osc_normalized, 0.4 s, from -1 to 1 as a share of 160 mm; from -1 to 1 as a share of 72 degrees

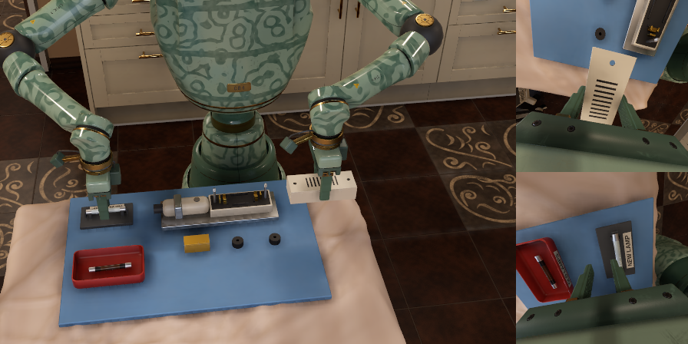R 422 -340 844, 1 -1 -100, -100 0 -1, 32. L 496 136 917, -1 -1 -100, -100 2 1, 56. Base. Camera 1635 -178 1949, -75 12 -65, 15 99 0

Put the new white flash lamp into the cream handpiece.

[-0.183, -0.010, -0.020, 0.002, 0.000, -0.003, 0.42, 0.000, 0.000, 0.000, 0.000, 0.000, 0.000, 0.08, 0.000, 0.000, 0.000]
